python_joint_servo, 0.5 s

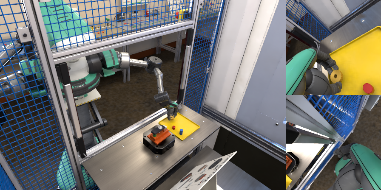R joints 107 58 -32 139 -58 108 -7, 281 -106 378, 18 79 -58, 35 -60 -72, 96, tips 15 -12 123, 21 106 124, 4 106 125, -13 107 122, -28 104 102. L joints 68 69 -66 106 52 -115 135, 450 426 36, -1 1 -100, 25 -97 -1, 25, tips 15 -26 124, 24 -67 125, 6 -65 125, -10 -40 59, -21 -40 54. Torso joints 192. Base. Camera 1100 -258 821, -67 48 -56, 57 82 2
right.servo_j([1.867, 1.010, -0.563, 2.427, -1.014, 1.893, -0.127])
right.gripper.move(0.096)
right.move_thumb(0.015, -0.012, 0.123)
right.move_index(0.021, 0.106, 0.124)
right.move_middle(0.004, 0.106, 0.125)
right.move_ring(-0.013, 0.107, 0.122)
right.move_little(-0.028, 0.104, 0.102)
left.servo_j([1.180, 1.204, -1.148, 1.853, 0.902, -2.001, 2.353])
left.gripper.move(0.025)
left.move_thumb(0.015, -0.026, 0.124)
left.move_index(0.024, -0.067, 0.125)
left.move_middle(0.006, -0.065, 0.125)
left.move_ring(-0.010, -0.040, 0.059)
left.move_little(-0.021, -0.040, 0.054)
torso.move(0.192)
base.move(0.000, 0.000, 0.000)

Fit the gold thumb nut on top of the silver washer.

right.servo_j([1.862, 1.012, -0.562, 2.428, -1.016, 1.892, -0.130])
left.servo_j([1.813, 1.081, -1.716, 1.812, 1.195, -2.015, 2.488])
left.gripper.move(0.010)
left.move_thumb(0.016, -0.041, 0.120)
left.move_index(0.023, -0.060, 0.123)
left.move_middle(0.006, -0.059, 0.123)
left.move_ring(-0.010, -0.042, 0.056)
left.move_little(-0.021, -0.042, 0.051)
